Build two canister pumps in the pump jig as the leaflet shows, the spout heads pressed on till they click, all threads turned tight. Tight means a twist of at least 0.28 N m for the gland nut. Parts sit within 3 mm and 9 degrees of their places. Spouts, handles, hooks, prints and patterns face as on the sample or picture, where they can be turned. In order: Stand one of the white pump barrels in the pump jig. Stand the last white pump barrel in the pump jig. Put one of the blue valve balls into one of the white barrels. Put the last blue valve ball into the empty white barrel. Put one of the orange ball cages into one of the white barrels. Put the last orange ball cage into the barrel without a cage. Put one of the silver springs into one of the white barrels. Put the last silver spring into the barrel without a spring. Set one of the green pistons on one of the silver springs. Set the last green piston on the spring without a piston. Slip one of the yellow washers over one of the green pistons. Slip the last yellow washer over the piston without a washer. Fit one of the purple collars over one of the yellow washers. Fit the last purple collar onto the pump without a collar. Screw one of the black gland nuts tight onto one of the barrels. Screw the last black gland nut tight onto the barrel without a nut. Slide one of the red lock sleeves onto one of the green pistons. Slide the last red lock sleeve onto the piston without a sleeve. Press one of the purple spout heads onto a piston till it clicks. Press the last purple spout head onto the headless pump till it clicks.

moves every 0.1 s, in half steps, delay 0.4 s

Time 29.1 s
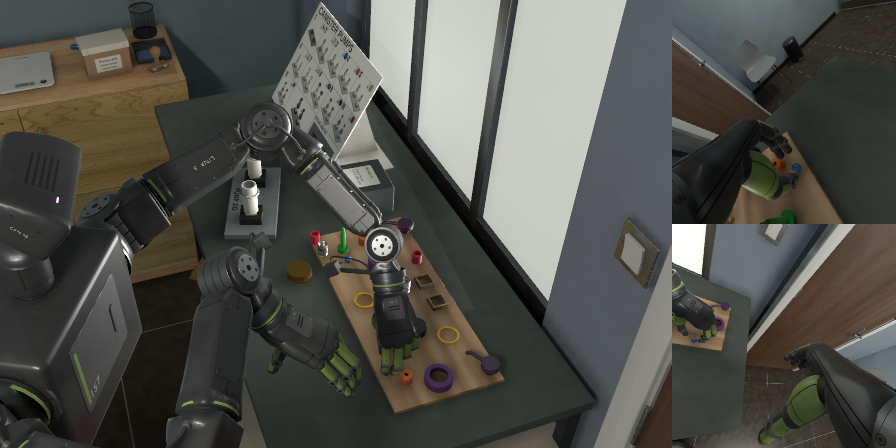C541 R490728431501600500599499485096t515488623i521606624m504606625r487607622l472604602e455696360 L523785483500600500479500598028t515475625i524432625m507432626r490460566l478461559e467699543

R496532498e500536500 Le493518500
R498530497e500536500 Le493518500
R498526497e500532500 Le494516499
R497520499e501522502 L499496498
R497512499e501514502
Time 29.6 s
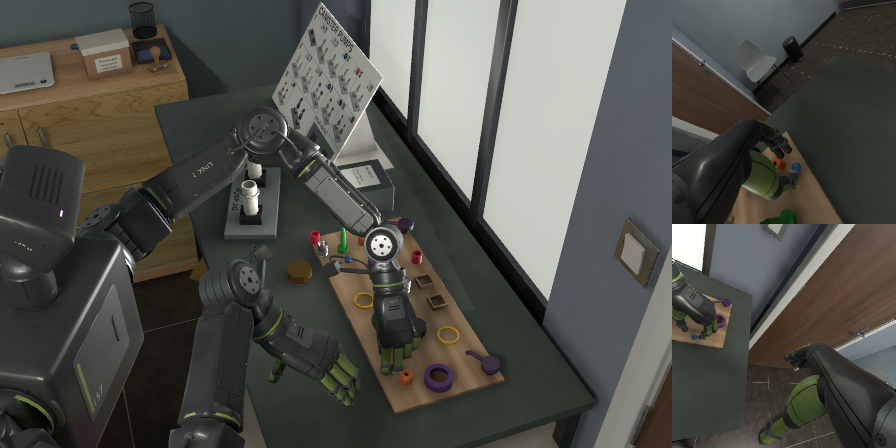C541 R490735431501600500599499485096t515488623i521606624m504606625r487607622l472604602e456702360 L523785483500600500479500598028t515475625i524432625m507432626r490460566l478461559e466701543

hold
hold
hold
hold
L497518499
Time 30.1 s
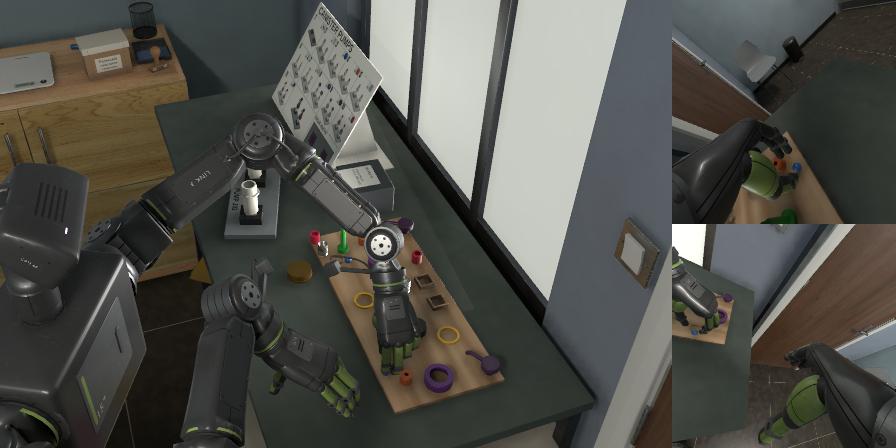C541 R490741431501600500599499485096t515488623i521606624m504606625r487607622l472604602e455709360 L523784483500600500480500598028t515475625i524432625m507432626r490460566l478461559e464704543

L497534499e510536508
L497534499e509532506
L497526499e507520500
L497516499
L497510499
hold
